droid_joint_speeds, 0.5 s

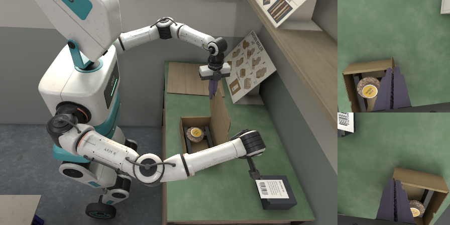R joints 90 25 -71 46 -85 93 -78, 635 -188 158, 5 36 -93, -98 -14 -10, 2. L joints 105 23 -93 69 -81 90 -32, 584 124 193, 12 -6 -99, 97 21 11, 2. Torso joints 306. Base. Camera 372 -629 897, 1 66 -75, 100 6 6

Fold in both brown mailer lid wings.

[-0.15, 0.49, 0.01, 1.06, -0.14, -0.35, 1.49, 1.00, 0.08, 0.07, -0.10, 0.31, 0.00, -0.10, 1.18, 1.00, 0.001, 0.000, 0.000, 0.000]
